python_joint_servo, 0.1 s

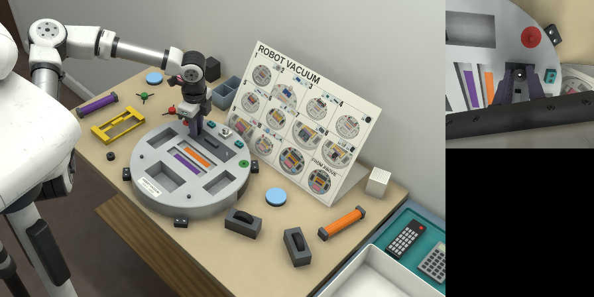R joints -51 108 100 110 77 75 -155, 711 -24 878, 1 0 -100, 99 16 1, 23. Torso joints 605. Base. Camera -98 -742 1906, 55 42 -72, 61 -79 0
arm.servo_j([-0.889, 1.877, 1.749, 1.922, 1.341, 1.301, -2.712])
arm.gripper.move(0.023)
torso.move(0.605)
base.move(0.000, 0.000, 0.000)

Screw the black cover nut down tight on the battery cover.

arm.servo_j([-0.892, 1.863, 1.738, 1.922, 1.351, 1.314, -2.522])
arm.gripper.move(0.012)
